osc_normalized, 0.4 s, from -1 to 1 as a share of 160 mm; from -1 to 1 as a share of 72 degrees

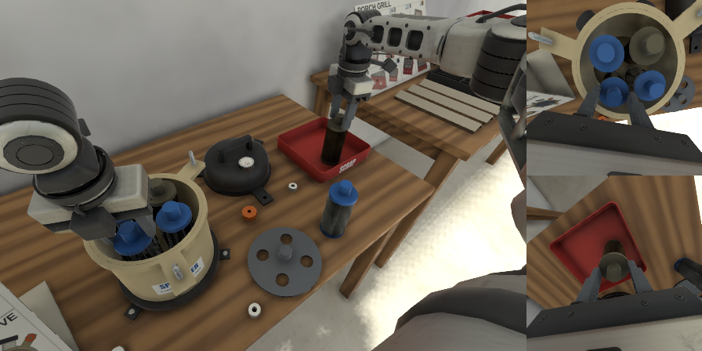R 519 -490 144, 0 0 -100, -98 18 0, 48. L 393 32 180, 16 -4 -99, -27 -96 0, 48. Base. Camera 111 -39 507, 62 -34 -70, -48 -88 0

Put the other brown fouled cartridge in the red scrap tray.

[-0.007, 0.089, 0.202, 0.000, 0.000, 0.000, 0.13, -0.049, 0.051, 0.225, 0.000, 0.000, 0.000, 0.13, 0.000, 0.000, 0.000]
